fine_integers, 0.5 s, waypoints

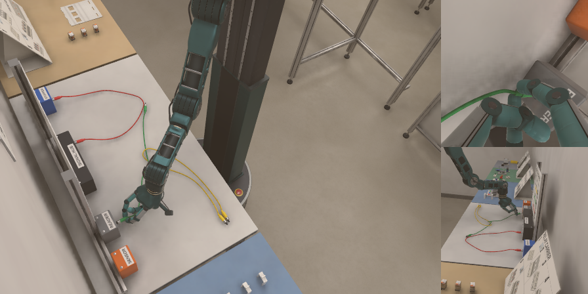R 572 199 889, 71 -11 -70, 69 -10 72, 20, tips 0 30 107, 11 6 154, -11 6 155. Base. Camera 801 755 2256, -42 -35 -84, -75 65 10
57184,19911,88918,18560,15991,6743,1976,0,2997,10666,1062,613,15418,-1065,615,15465,0,0,0

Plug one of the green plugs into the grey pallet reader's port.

57236,19916,88946,18561,15986,6746,270,0,2889,10563,-488,-273,14561,676,-409,14493,1,0,1
